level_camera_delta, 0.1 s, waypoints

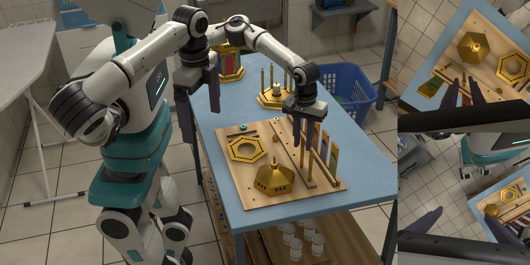R -52 580 855, 0 100 0, 50 0 87, 128. L 251 859 1089, 0 100 0, -82 0 57, 29. Base. Camera 982, -6 58 81, 99 10 0

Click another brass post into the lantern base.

R499500500 L500500500500500500471 B500500500
